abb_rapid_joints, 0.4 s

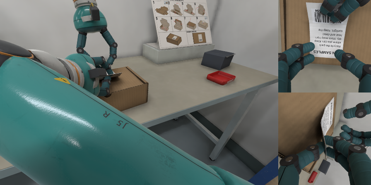R joints 41 -11 -49 87 -45 -88 47, 504 92 105, 90 -15 -40, 43 23 87, 0, tips 0 -6 144, 12 4 146, -12 6 146. L joints 90 33 -70 47 -80 92 150, 576 122 125, -18 -16 -97, -48 88 -6, 34, tips 0 26 145, 12 -25 147, -12 -25 146. Torso joints 478. Base. Head 0 33. Camera 197 0 251, 84 0 -55, 0 -100 0
T_ROB_R: MoveAbsJ [40.9,-11.3,-49.2,87.4,-45.2,-88.2,46.8], vmax, fine, tool0;
T_ROB_R: g_MoveTo 0.0;
T_ROB_R: Set_thumb [0.0,-5.9,144.3];
T_ROB_R: Set_index [11.5,4.2,146.5];
T_ROB_R: Set_middle [-11.5,6.2,145.5];
T_ROB_L: MoveAbsJ [90.3,33.2,-70.5,47.3,-79.8,91.6,150.2], vmax, fine, tool0;
T_ROB_L: g_MoveTo 34.2;
T_ROB_L: Set_thumb [0.0,26.1,145.2];
T_ROB_L: Set_index [11.5,-25.0,146.6];
T_ROB_L: Set_middle [-11.5,-25.4,146.3];
Set_torso [478.0];
Set_base [0.0,0.0,0.0];
Set_head [0.0,33.2];

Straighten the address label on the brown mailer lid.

T_ROB_R: MoveAbsJ [40.9,-11.4,-49.1,87.4,-45.0,-88.6,46.3], vmax, fine, tool0;
T_ROB_R: g_MoveTo 0.5;
T_ROB_R: Set_thumb [0.0,19.4,127.5];
T_ROB_R: Set_index [11.5,-19.7,132.7];
T_ROB_R: Set_middle [-11.5,-14.4,134.5];
T_ROB_L: MoveAbsJ [87.7,31.9,-71.3,46.4,-80.8,88.7,149.3], vmax, fine, tool0;
T_ROB_L: g_MoveTo 34.5;
T_ROB_L: Set_thumb [0.0,26.4,145.3];
T_ROB_L: Set_index [11.5,-25.2,146.1];
T_ROB_L: Set_middle [-11.5,-25.8,146.3];
Set_base [0.0,0.1,0.0];
